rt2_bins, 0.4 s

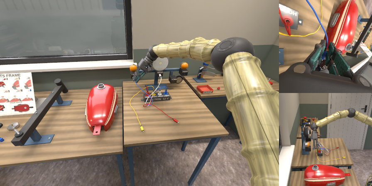R 940 47 161, -14 56 -82, -12 81 57, 12. Camera 138 2 592, 82 2 -57, 2 -100 0

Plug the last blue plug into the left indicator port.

0 135 131 127 128 128 128 255
